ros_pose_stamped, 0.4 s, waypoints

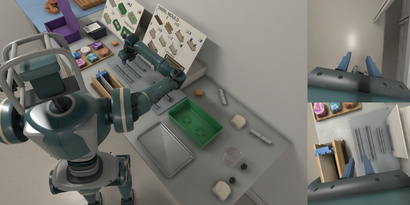R 531 -235 164, 32 19 -93, 52 -85 0, 26. L 391 364 146, 32 13 -94, 37 -93 0, 45. Base. Camera -482 -266 1087, 60 -8 -80, -12 -99 1
right_pose: {position: {x: 0.5312, y: -0.2347, z: 0.1641}, orientation: {x: -0.945, y: -0.266, z: -0.182, w: 0.051}}
right_gripper: {position: 0.0261}
left_pose: {position: {x: 0.3911, y: 0.3643, z: 0.1462}, orientation: {x: -0.967, y: -0.184, z: -0.171, w: 0.035}}
left_gripper: {position: 0.0451}
base: {forward: 0.0000, left: 0.0000, turn_left: 0.000}

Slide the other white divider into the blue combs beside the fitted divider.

right_pose: {position: {x: 0.6474, y: -0.3315, z: 0.1655}, orientation: {x: -0.945, y: -0.265, z: -0.185, w: 0.049}}
left_pose: {position: {x: 0.3911, y: 0.3644, z: 0.1461}, orientation: {x: -0.967, y: -0.184, z: -0.171, w: 0.035}}
base: {forward: 0.0001, left: 0.0000, turn_left: 0.000}
